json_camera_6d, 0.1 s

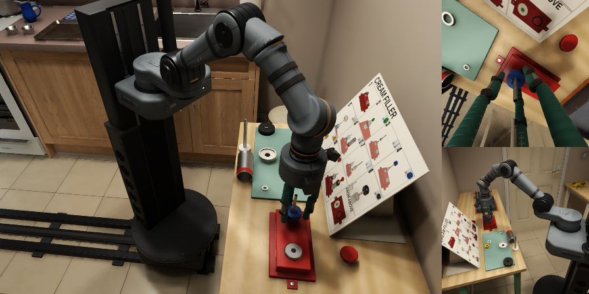R 186 164 831, 3 75 66, 93 22 -30, 51. Base. Camera 1615, -2 -75 -66
{"arm": {"position": [0.186, 0.164, 0.831], "rotation": [0.371, -0.618, 0.693, 0.928, 0.224, -0.297], "gripper": 0.051}, "base": [0.000, 0.000, 0.000]}

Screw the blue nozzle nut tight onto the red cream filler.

{"arm": {"position": [0.186, 0.164, 0.831], "rotation": [-0.100, -0.653, 0.751, 0.995, -0.088, 0.056], "gripper": 0.051}, "base": [0.000, 0.000, 0.000]}
